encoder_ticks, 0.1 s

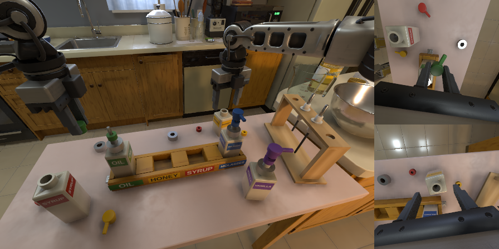R joints 107 36 -111 72 -74 85 24, 545 -244 132, 0 -1 -100, 16 -99 1, 72. L joints 115 40 -103 99 -71 91 -40, 444 170 191, 0 0 -100, 99 -11 0, 26. Torso joints 401. Base. Camera 123 -18 424, 75 -16 -64, -21 -98 0
3267,2457,788,2868,1207,3012,2316,72,3355,2505,873,3172,1239,3078,1595,26,401,0,0,2048

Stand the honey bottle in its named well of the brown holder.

3268,2457,788,2868,1207,3012,2316,72,3384,2481,870,3166,1270,3083,1855,18,401,0,0,2048
